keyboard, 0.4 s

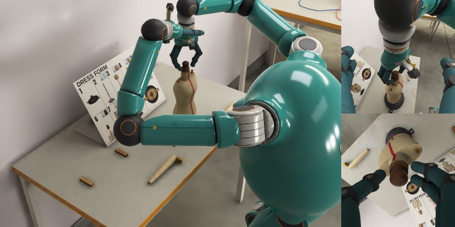R 57 843 1427, 1 100 1, -95 1 -31, 38, tips 0 -28 146, 12 27 146, -12 27 147. L 30 659 1352, 35 39 85, 93 0 -38, 126, tips 0 75 145, 12 -74 147, -12 -74 147. Base. Camera 1915, 0 60 80, 100 0 0

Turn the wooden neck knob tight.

R> w1 x11 thumb 0 6 0 index 0 -6 0 middle 0 -7 0
